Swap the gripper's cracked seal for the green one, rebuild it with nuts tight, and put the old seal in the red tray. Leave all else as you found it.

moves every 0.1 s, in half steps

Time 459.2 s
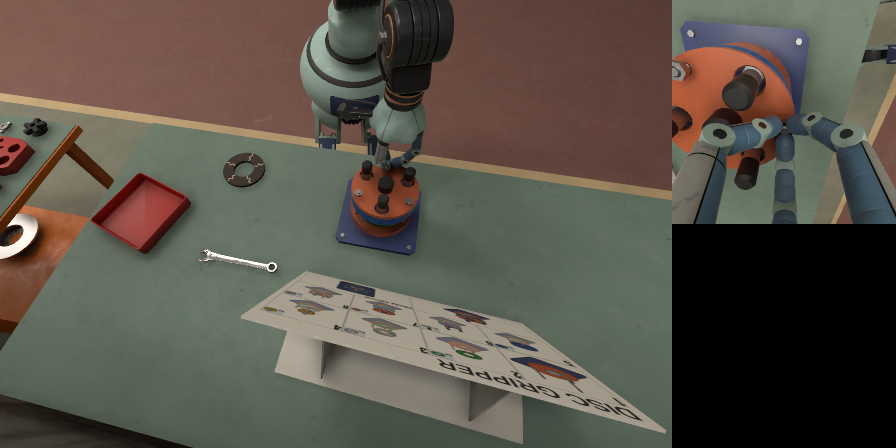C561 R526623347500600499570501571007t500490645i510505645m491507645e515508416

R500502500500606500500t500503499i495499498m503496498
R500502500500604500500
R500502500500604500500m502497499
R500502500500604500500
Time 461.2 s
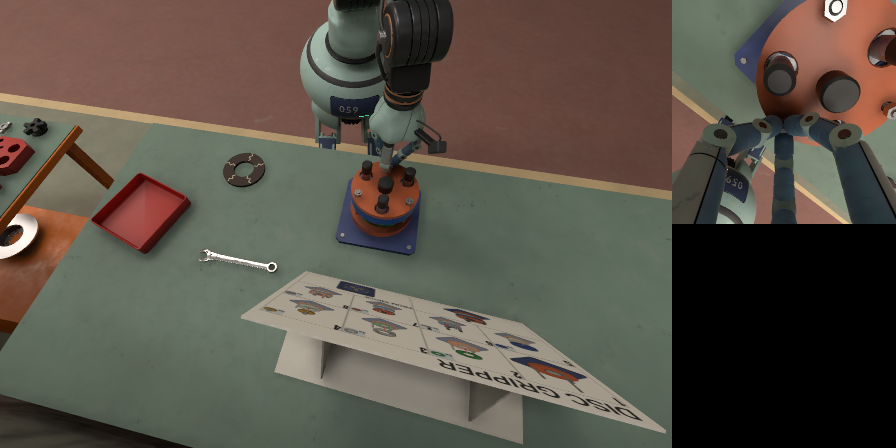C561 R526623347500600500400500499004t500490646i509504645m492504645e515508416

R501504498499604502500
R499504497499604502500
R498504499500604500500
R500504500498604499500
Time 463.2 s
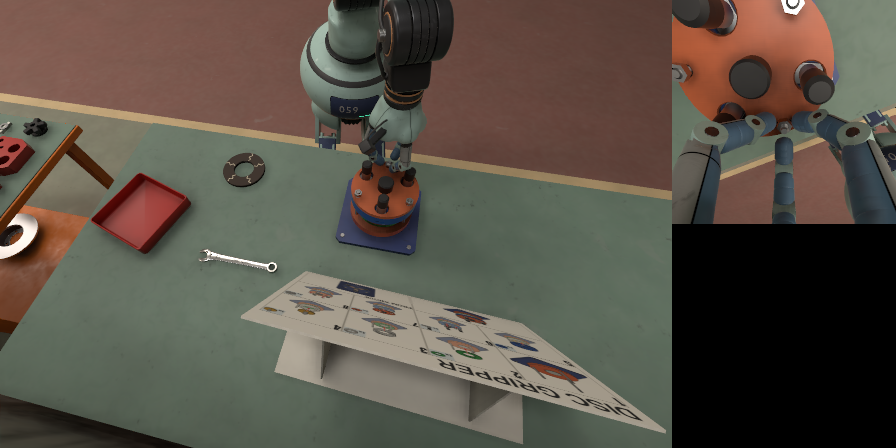C561 R526621347500600499465501594019t500483646i515508647m485509646e515508417

R500456500500492500500
R501450496500480500500
R502460494500454500500
R502478492500422500500
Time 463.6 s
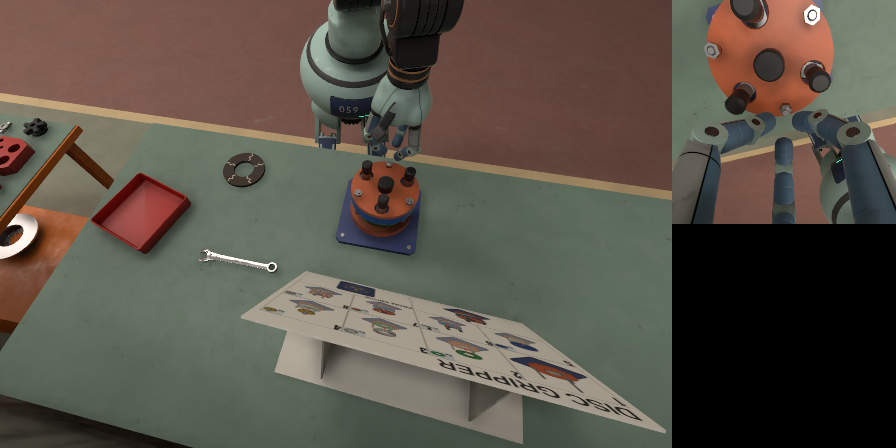C561 R526612347500600499442501582019t500483646i515508647m485509646e515506421

R503490490500406500500
R504492489500400500500
R504494489500398500500
R504496489500400500500
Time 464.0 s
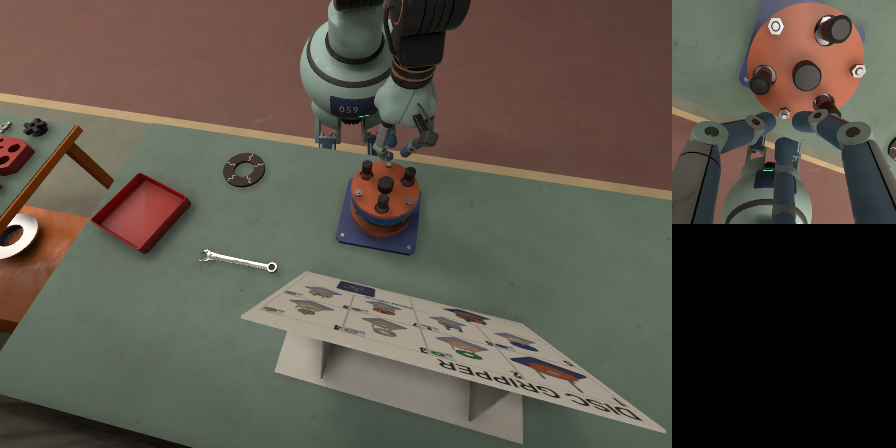C561 R527611344500600499402500520019t500483646i515508647m485509646e515506420

R504498489500400500500
R504500489500400500500
R504500487500400500500
R504500487500398500500
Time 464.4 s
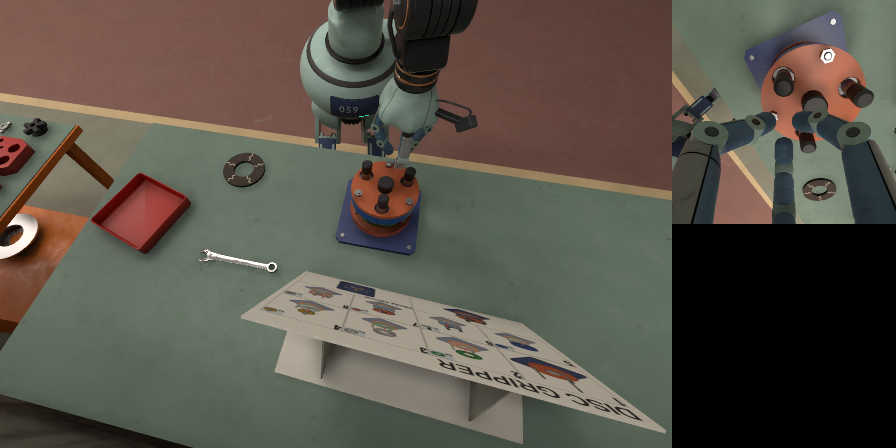C561 R527610341500600499415499448019t500483646i515508647m485509646e515507418

R504500487500398500500
R504500487500400500500
R504500489500400500500
R504502489500400500500
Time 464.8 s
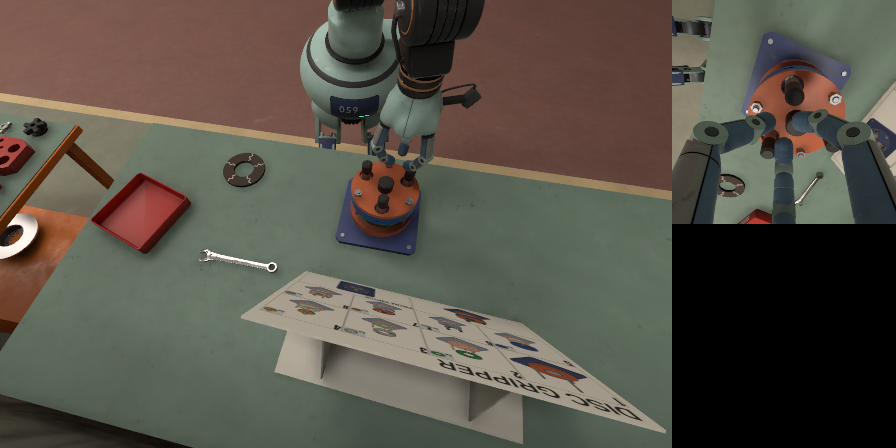C561 R528610339500600499474499403019t500483646i515508647m485509646e516508416

R504500487500400500500
R504500487500400500500
R504500489500400500500
R504500487500400500500
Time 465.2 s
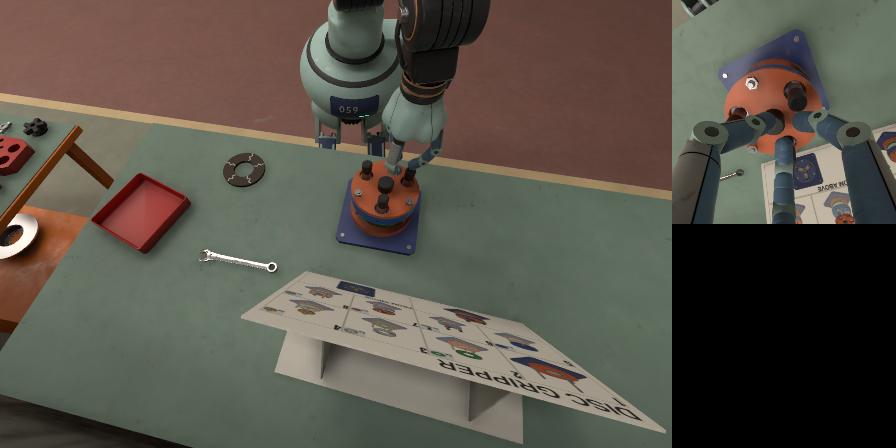C561 R529610336500600499547499412019t500483646i515508647m485509646e516509414

R504500487500400500500
R504500489502398501500
R504500489500398500500
R506500487500400500500
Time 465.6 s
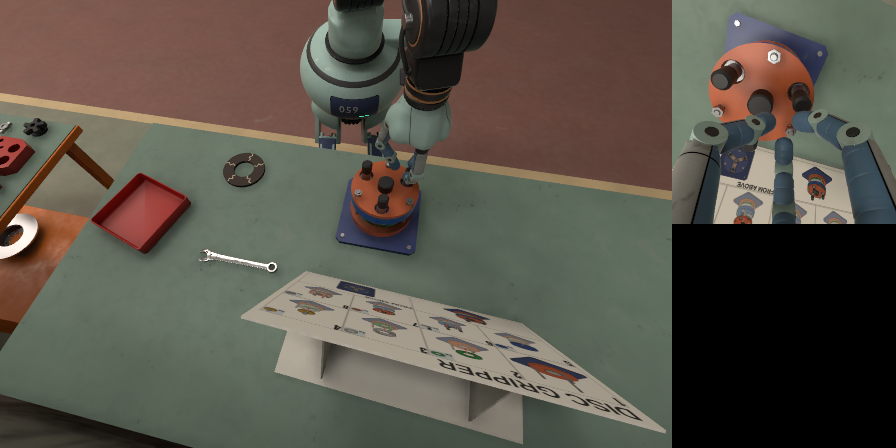C561 R530610333500600499595500468019t500483646i515508647m485509646e517510412

R506502487500400500500
R504500487500400500500
R504500487500398500500
R504500489500398500500
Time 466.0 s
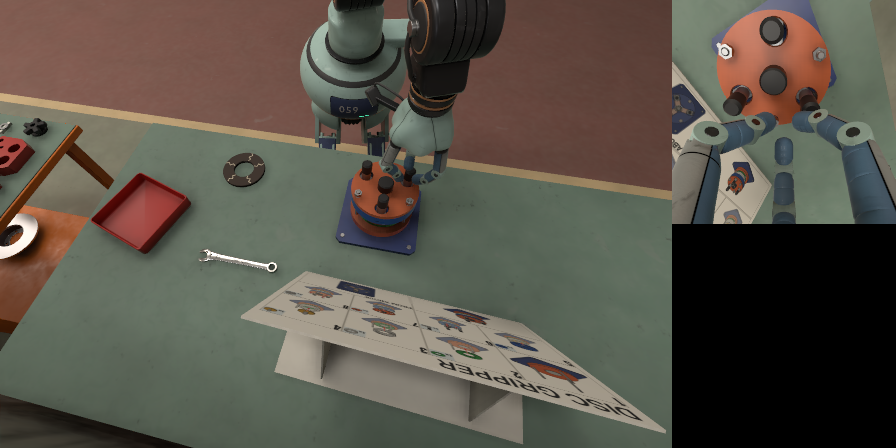C561 R531611331500600499591500542019t500483646i515508647m485509646e517512409

R504502489500400500500
R504502489500400500500
R504500487500400500500
R504500487500400500500
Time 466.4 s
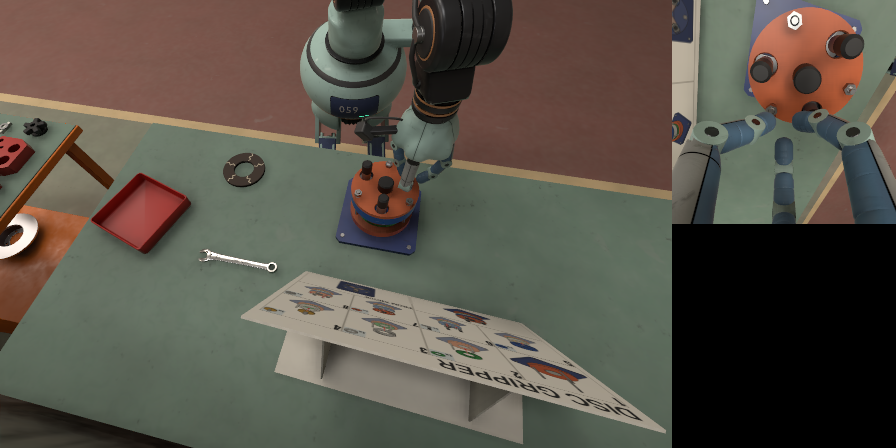C561 R532611328500600499537501593019t500483646i515508647m485509646e518513407

R505508485500416500500
R507514479500444500500
R506512483498472499500
R502508492498490499500
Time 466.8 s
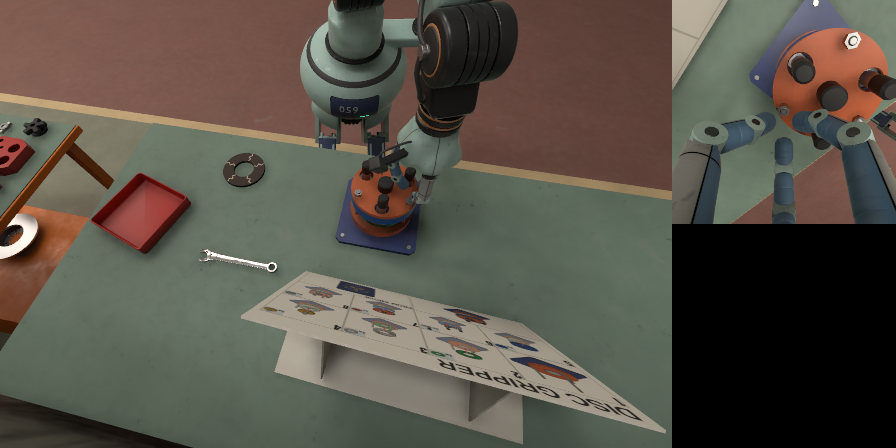C561 R533613324500600499502501600019t500483646i515508647m485509646e519515403

hold
R500500500500500500500
hold
R500514500
R500538500
